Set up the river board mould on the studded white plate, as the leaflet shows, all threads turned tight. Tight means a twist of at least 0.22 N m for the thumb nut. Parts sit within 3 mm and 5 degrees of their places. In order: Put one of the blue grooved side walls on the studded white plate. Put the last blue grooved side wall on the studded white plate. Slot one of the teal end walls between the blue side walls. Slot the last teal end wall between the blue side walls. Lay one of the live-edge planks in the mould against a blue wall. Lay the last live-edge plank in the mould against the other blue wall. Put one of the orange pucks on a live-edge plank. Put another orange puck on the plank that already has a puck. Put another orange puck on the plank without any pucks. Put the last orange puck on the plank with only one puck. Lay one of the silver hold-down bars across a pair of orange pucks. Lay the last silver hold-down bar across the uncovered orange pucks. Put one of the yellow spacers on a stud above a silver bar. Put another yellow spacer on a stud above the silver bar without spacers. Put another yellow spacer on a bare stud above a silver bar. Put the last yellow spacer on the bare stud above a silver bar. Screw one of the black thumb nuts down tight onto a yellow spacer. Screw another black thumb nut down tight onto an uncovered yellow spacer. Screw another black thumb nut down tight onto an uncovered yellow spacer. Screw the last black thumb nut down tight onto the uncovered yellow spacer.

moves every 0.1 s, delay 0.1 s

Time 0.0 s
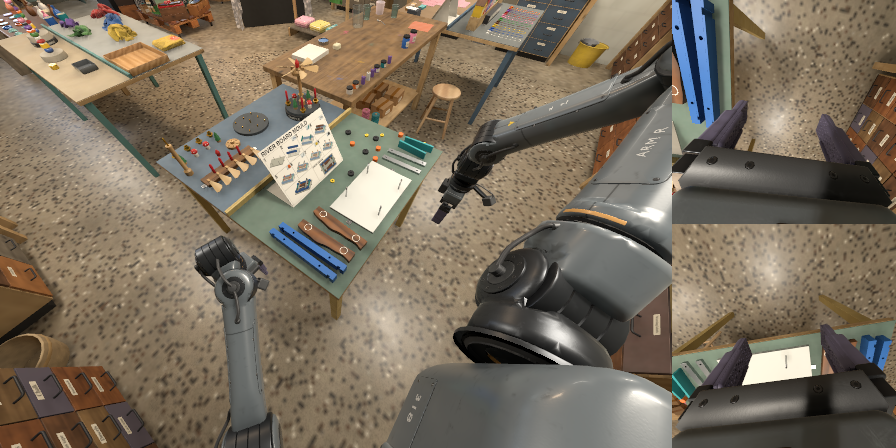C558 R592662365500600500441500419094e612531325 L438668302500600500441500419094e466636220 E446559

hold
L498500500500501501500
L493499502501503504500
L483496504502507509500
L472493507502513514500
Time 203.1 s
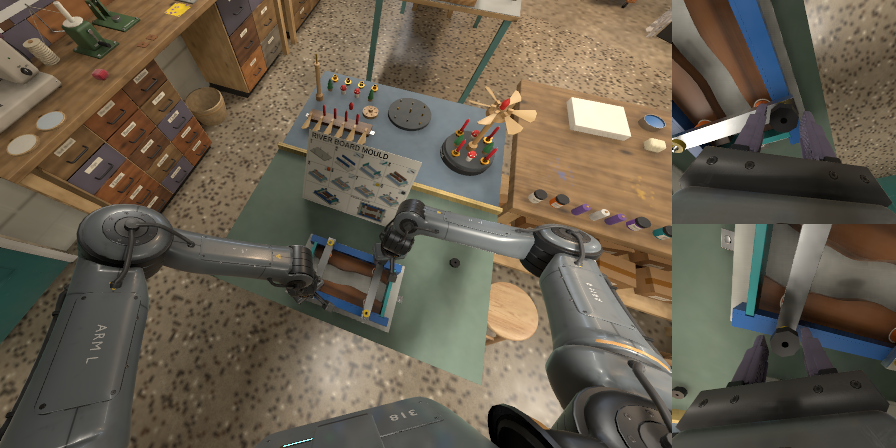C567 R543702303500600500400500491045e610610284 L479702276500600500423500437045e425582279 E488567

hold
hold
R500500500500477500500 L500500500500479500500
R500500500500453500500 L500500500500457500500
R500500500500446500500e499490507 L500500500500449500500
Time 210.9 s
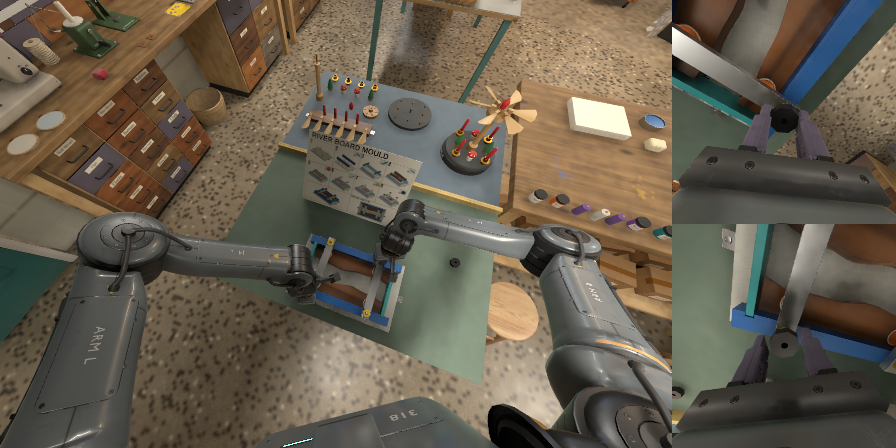C567 R543702303500600500401500489045e610610284 L479702276500600500507500400035e422585277 E488567

R500500501501454500500 L501498501500508500500
R501499501500446500500 L501498501500509500500
R500499500500445500500e499489507 L500498501500509500500
R500500500500445500500
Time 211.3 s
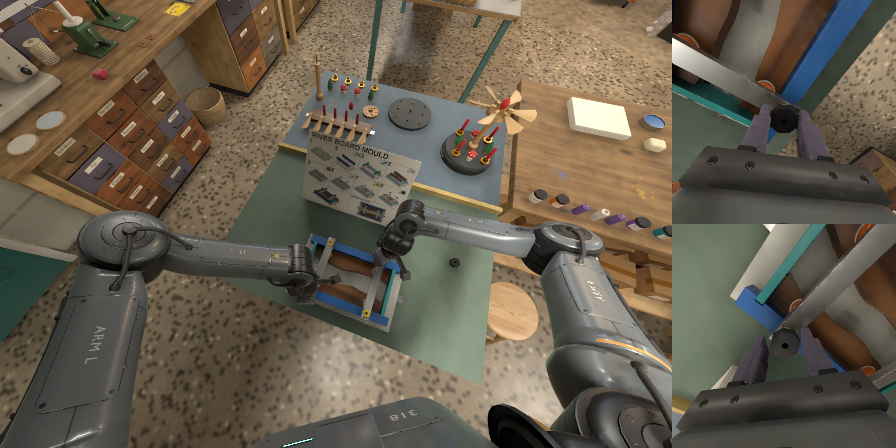C567 R543702303500600500415500447045e610608285 L480702276500600500501500400036e423585278 E488567

R500500501500446500500 L500498501500503500500
R500500501500445500500
R500500501500445500500
R499500500500445500500e497492506
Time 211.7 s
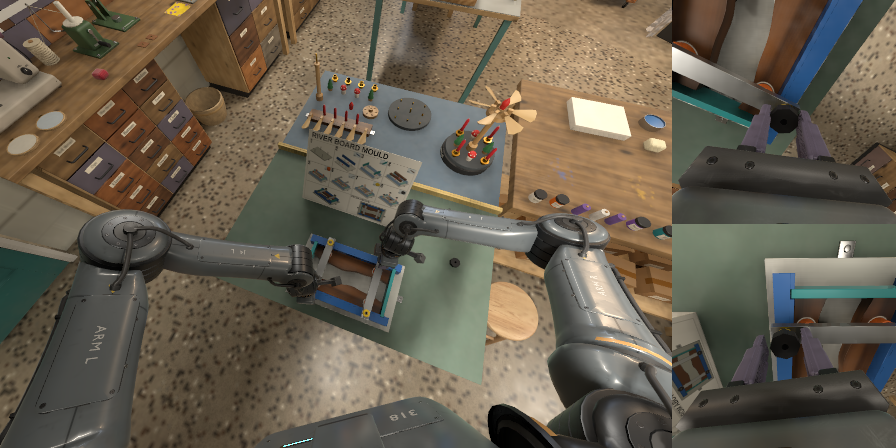C567 R543702303500600500483500402045e609605288 L480702276500600500495500400036e423584278 E488567

R500500500500446500500
R500499501500446500500
R500500501500445500500e497491506
R500500501500445500500
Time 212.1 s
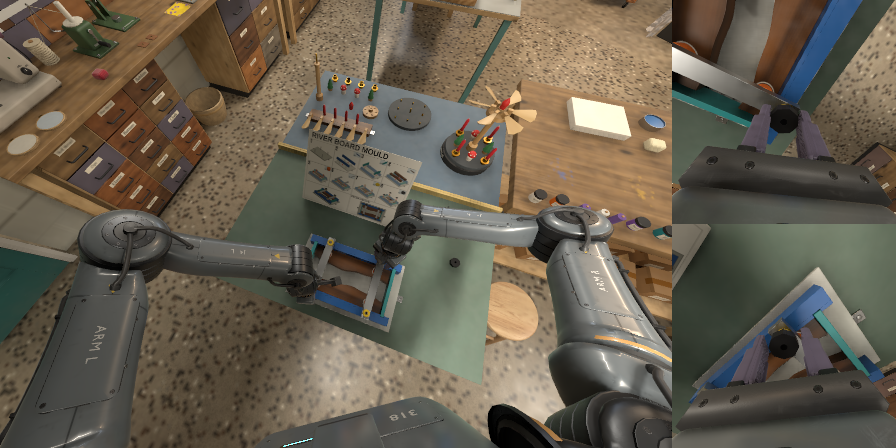C567 R543702303500600500562500421045e608601290 L480702276500600500495500400036e423584278 E488567

R500499501500446500500
R500499500500446500500e497489506
R500500500500445501500
R500500501500445501500
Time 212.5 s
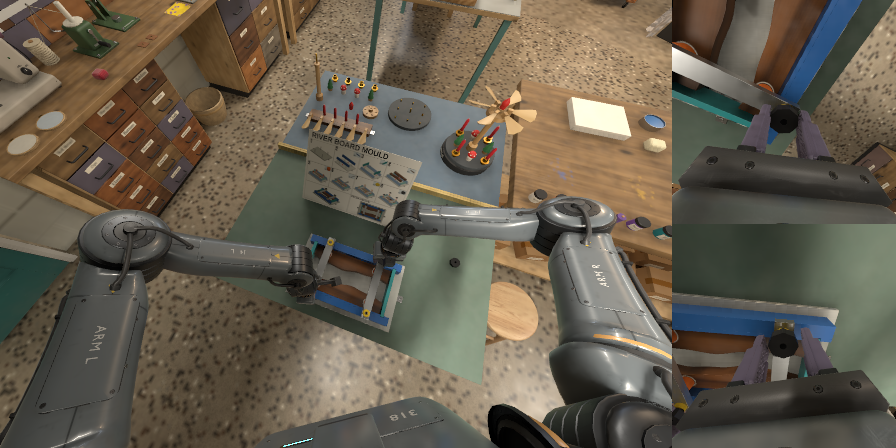C567 R543702303500600500600500493045e607597293 L480702276500600500495500400036e423584278 E488567

R500500501500446500500
R499500501500445500500
R500500501500445500500e494488507
R501499501500446500500
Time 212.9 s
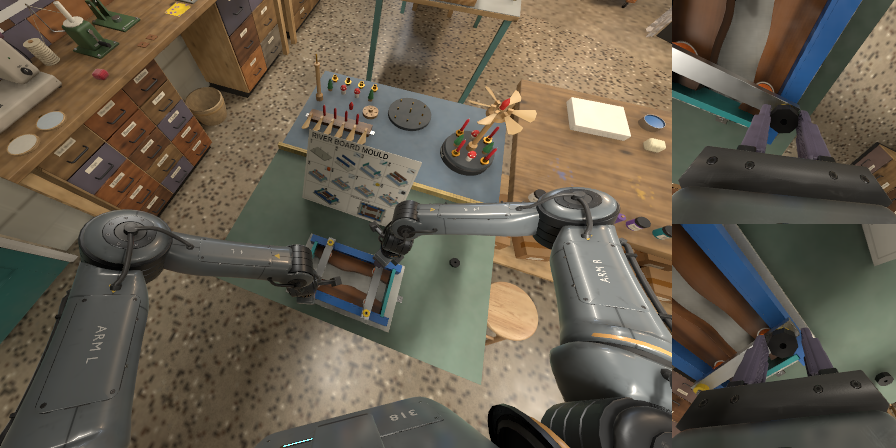C567 R543702303500600500564500577045e605594295 L480702276500600500495500400036e423584278 E488567

R500499501500446500500
R499500500500446500500
R499500500500445501500
R500500501500445501500e494487506
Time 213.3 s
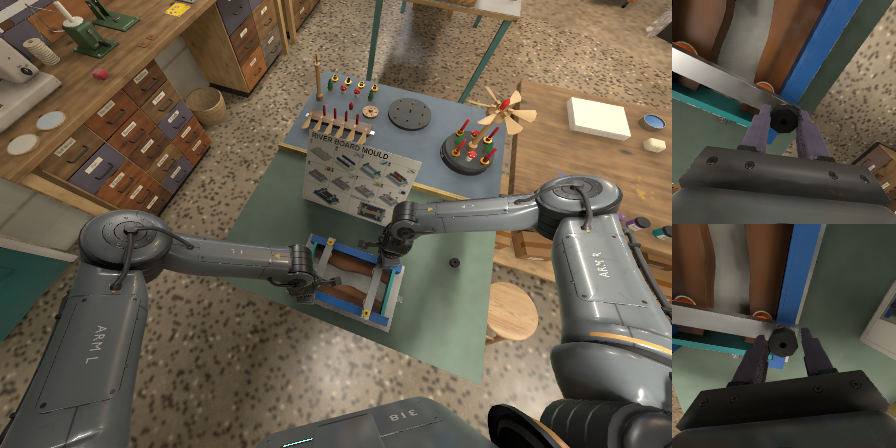C567 R543702303500600500486500599045e602589298 L480702276500600500495500400036e423584278 E488567

R500500501500449500460
R500499501500465500460
R500500500500483500460
R500500501500493500500
